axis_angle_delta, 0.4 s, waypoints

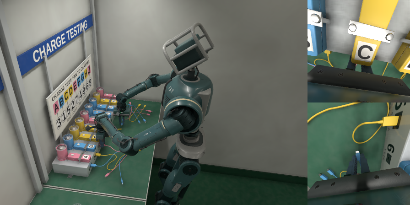R 450 -205 36, 0 -1 -100, 98 18 0, 11. L 510 52 45, 2 0 -100, 1 -100 0, 15. Base. Camera 111 1105 1068, 8 -84 -53, -99 -13 6

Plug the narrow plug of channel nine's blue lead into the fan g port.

right position: 1.0 -2.1 6.7; rotation: 0.03 0.00 -1.00 22.8; gripper: 0.0
left position: 0.3 -0.2 -0.3; rotation: -0.79 -0.51 -0.34 0.5; gripper: 0.0
